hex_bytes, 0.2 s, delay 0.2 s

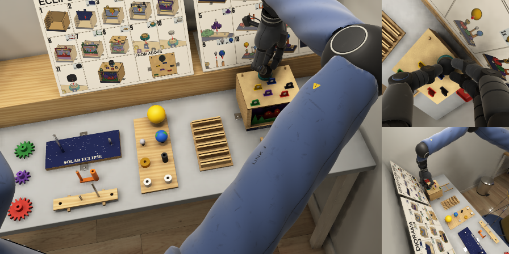R 165 944 896, -1 100 0, 61 0 79, 15, tips 0 -17 174, 15 20 177, -15 20 177. Base. Camera 1096, -5 81 58, 100 6 0

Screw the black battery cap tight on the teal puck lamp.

82876566D7A67E97B91798005BF7DF8009F87F5800A107EF800800800
